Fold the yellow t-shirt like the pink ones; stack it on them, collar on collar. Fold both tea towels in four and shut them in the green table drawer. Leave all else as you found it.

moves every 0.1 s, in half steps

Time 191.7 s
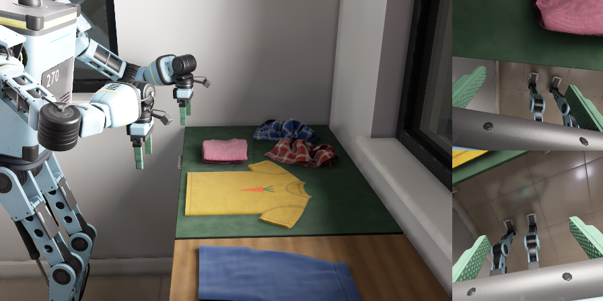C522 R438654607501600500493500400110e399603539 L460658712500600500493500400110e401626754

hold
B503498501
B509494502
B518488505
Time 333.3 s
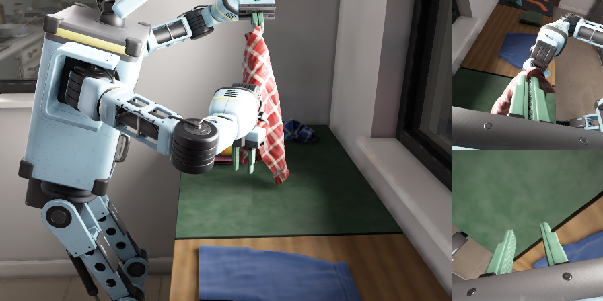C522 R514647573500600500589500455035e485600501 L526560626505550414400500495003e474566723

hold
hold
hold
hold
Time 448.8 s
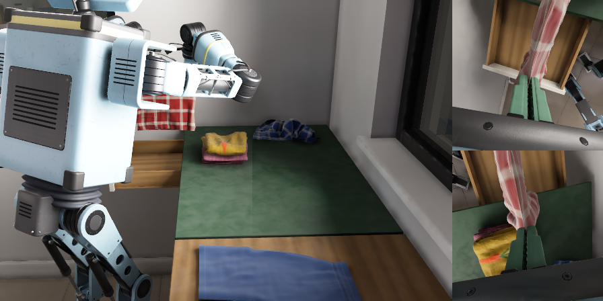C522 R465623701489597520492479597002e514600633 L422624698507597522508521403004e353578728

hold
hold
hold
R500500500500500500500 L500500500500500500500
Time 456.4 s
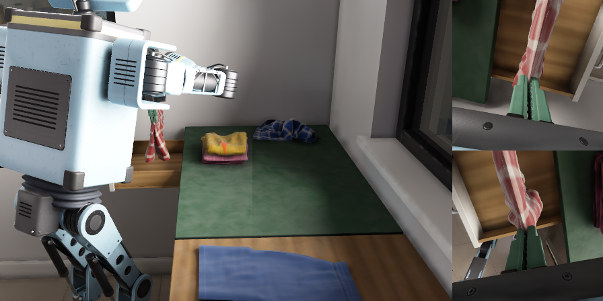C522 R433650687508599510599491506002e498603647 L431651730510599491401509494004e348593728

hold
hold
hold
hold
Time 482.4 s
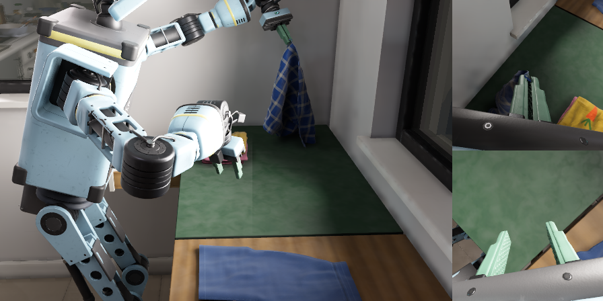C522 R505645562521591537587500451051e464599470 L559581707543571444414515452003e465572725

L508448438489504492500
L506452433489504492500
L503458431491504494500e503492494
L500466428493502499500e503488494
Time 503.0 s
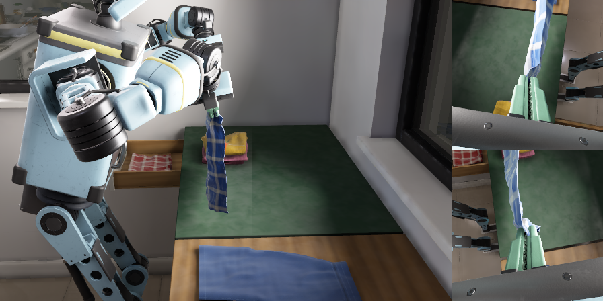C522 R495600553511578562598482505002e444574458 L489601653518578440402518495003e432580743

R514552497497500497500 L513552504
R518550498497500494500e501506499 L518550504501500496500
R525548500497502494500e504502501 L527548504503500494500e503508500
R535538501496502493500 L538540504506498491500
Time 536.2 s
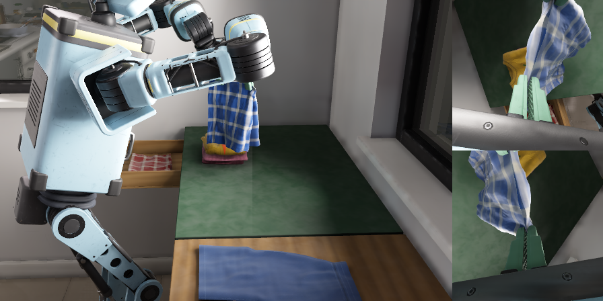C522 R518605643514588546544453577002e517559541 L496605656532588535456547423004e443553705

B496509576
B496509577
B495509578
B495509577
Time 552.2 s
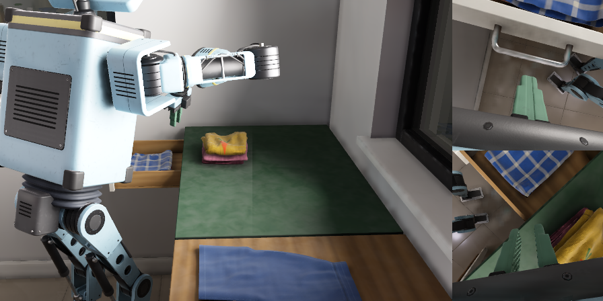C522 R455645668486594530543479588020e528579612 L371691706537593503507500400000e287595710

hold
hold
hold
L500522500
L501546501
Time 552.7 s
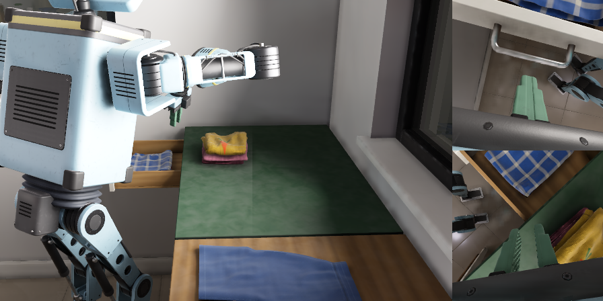C522 R455645668486594530543479588020e528578612 L371694706537593502507500400000e288596710

L503556500
L507554501
L518548501
L531538502
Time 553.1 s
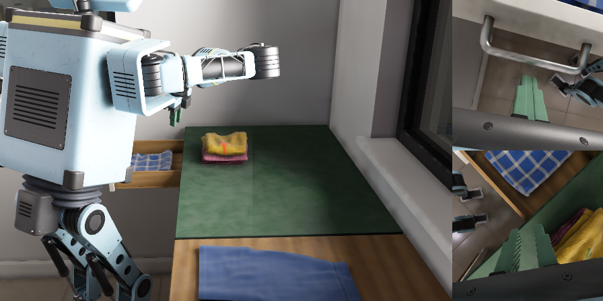C522 R455645668486594530543479588020e528579612 L374705706537593502507500400000e294603713

L535522504e538520518
L533506504e531510517
L531498502e527506512
L537498502
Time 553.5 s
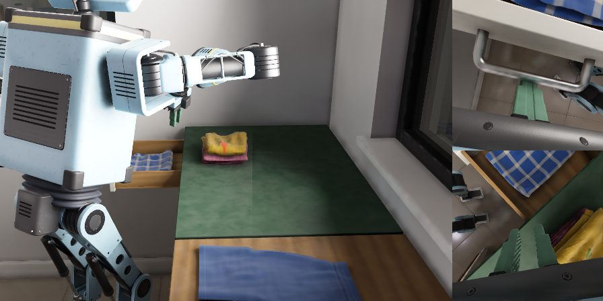C522 R455645668486594530543479588020e528579612 L379707706536593503507500400000e300606716

L552496503
L559496505
L564496506
L564496506
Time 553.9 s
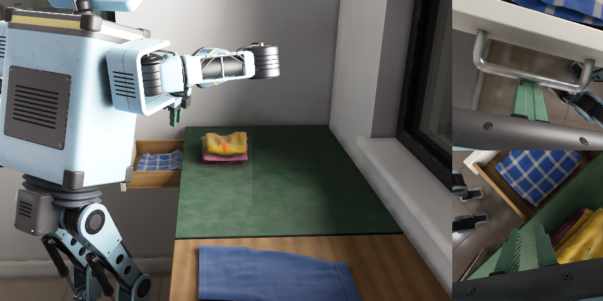C522 R455645668486594530543479588020e528578612 L390708707536593502507500400000e308609719

L564494506
L565494508
L567494506
L565494508e554506513
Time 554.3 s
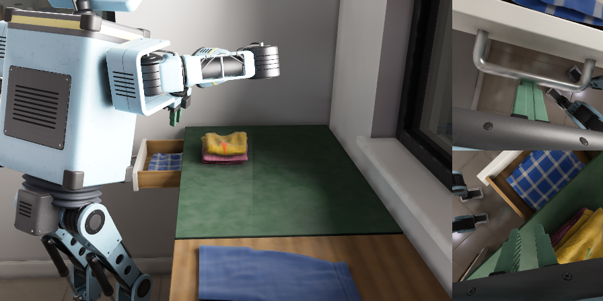C522 R455645668486594530543479588020e528578612 L402708708536593502507500400000e318612721

L565494508
L565494508
L565494508
L565492508
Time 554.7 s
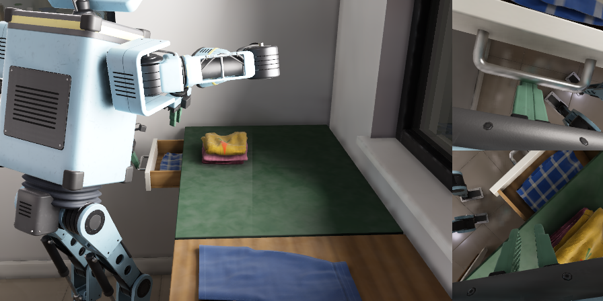C522 R455645668486594530543479588020e528578612 L413708708536593502507500400000e329614723

L564492509
L564492509
L565492510
L565492510e554500499
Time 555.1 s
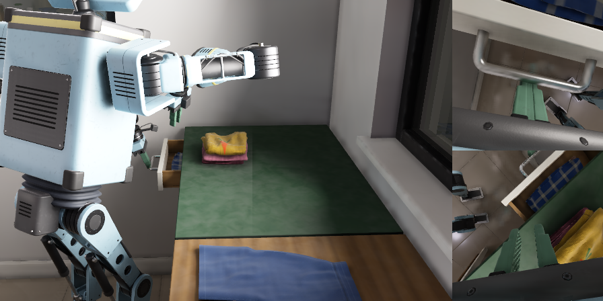C522 R455645668486594530543479588020e528578612 L425708709536593502507500400000e340615723

L565492510e554498499
L565492510e551500496
L567492509e551502494
L564492509e549500492
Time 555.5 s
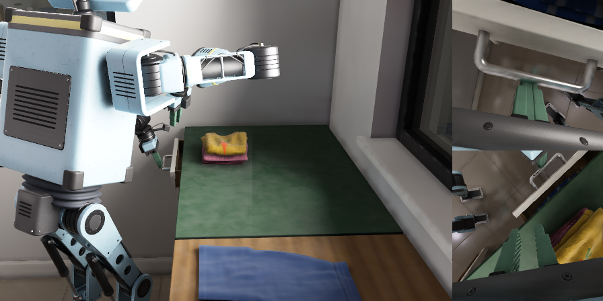C522 R455645668486594530543479588020e528578612 L435708710536593502507500400000e351616722

L564492509
L561490509
L543490508
hold
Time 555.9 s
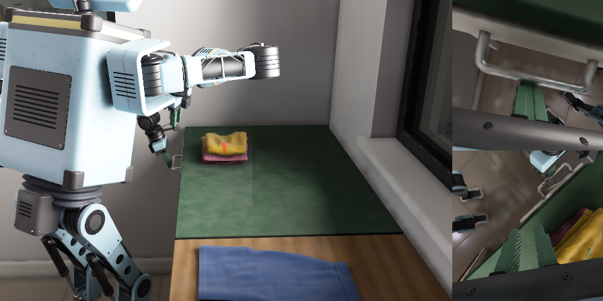C522 R455645668486594530543479588020e528579612 L445708710536593502507500400000e360616720

hold
hold
L517490505501500493500
L526490505
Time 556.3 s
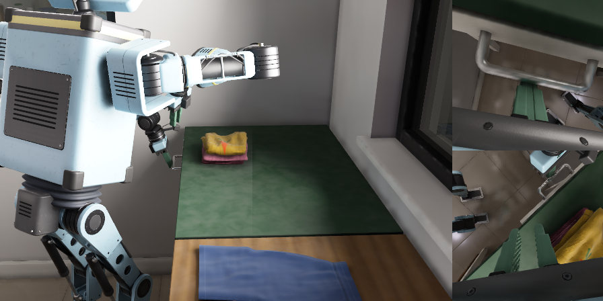C522 R455645668486594530543479588020e528578612 L446708710537593502507500400000e360616720

L528490505500500492500
L528488505501500490500
L527488507501500490500
L527486507501500490500
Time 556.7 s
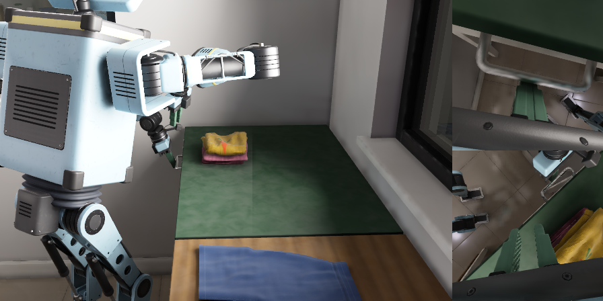C522 R455645668486594530543479588020e528579612 L449708711541591502507500400000e361618719

L527486507501500490500
L528484505501498490500
L523484505
hold
hold
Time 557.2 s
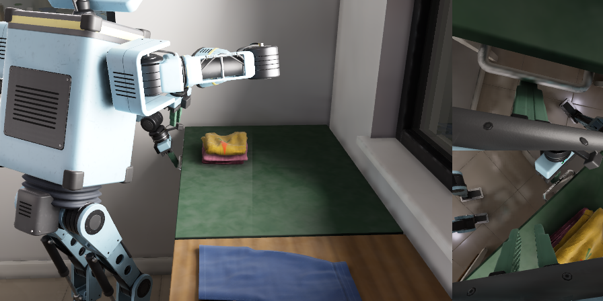C522 R455645668486594530543479588020e528578612 L451708711543590503507500400000e362618718

L518486504
L521486504
hold
hold
R503496500499502501509 L493486502501502493510
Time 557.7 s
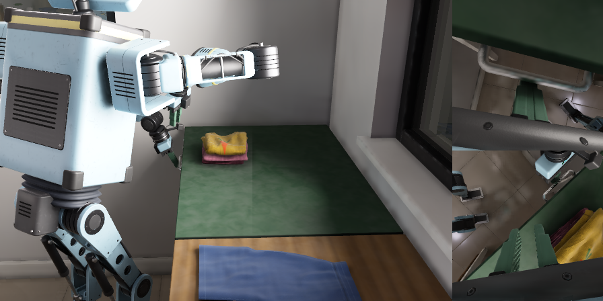C522 R455645668486594530543479588020e528578612 L451708711543590503507500400000e362618718

R503490500499502501518 L466484500501502493511
R500486500500500500500 L442486497500500494500
R499486499501500499515 L431494494500498497519e432494515
R500486500 L435488495500500494500
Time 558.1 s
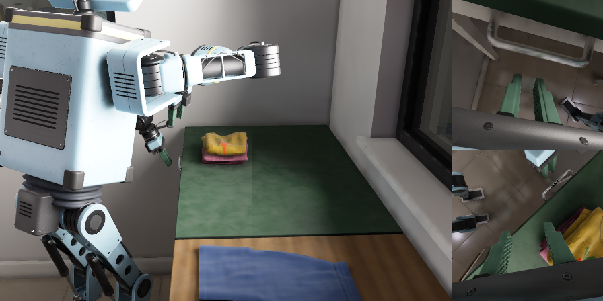C522 R455642668486594530544479587052e528577611 L442705710546589503507500400025e350617721

R501488501500500500513 L438480495500500494523
R501490501 L440474492500500494500
R500490500500500500513 L445468494500500494523
R500490500e500488500 L448464494501500493500
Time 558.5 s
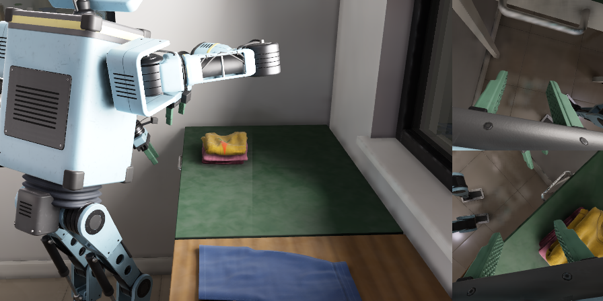C522 R455640668486594530544479587077e528576611 L429700709550586503507500400062e334615723

R500490500500500500512e500488500 L450460491500500494520
R500490500e499492499 L452458489500500497500
R500490500500500500511e500492497 L456452491501500499516
R500492500 L460450489
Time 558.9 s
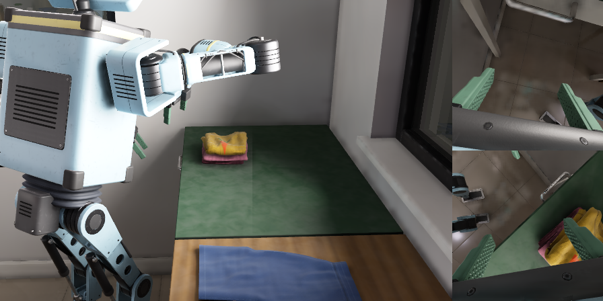C522 R455638668486594530544479587100e528574611 L418690707553585504507501400096e321610723

R500492500500500500510 L463450489499500501514
R500488500 L467444491
R500492500 L472446489
R500496500 L484466493500502500500e480476500
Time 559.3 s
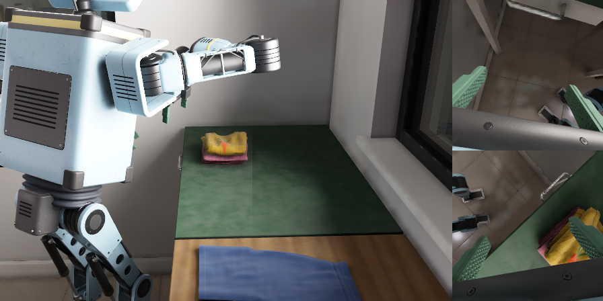C522 R455636668486594530544479587110e528573610 L411679705552585504508500400110e312604722

Le494486503
L500500500
hold
hold
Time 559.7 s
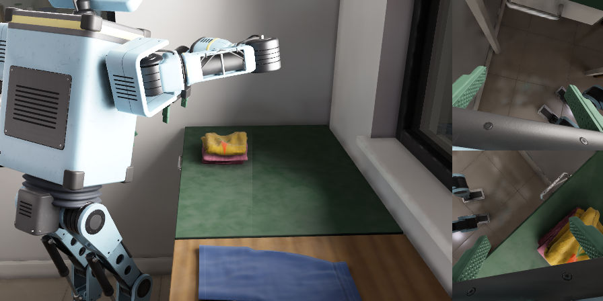C522 R455636668486594530544479587110e528573610 L410677705552585504507500400110e312602723

hold
hold
hold
hold
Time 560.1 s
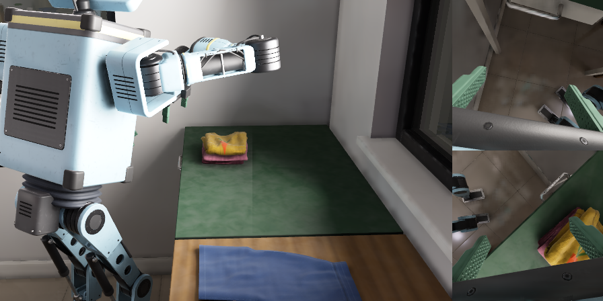C522 R455636668486594530544479587110e528573610 L410677705552585504507500400110e312602723

hold
hold
hold
hold
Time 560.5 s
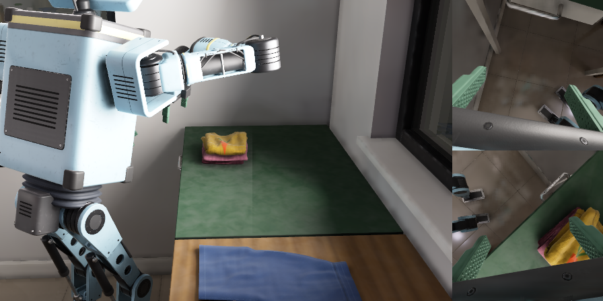C522 R455636668486594530544479587110e528573610 L410677705552585504507500400110e312602723

done
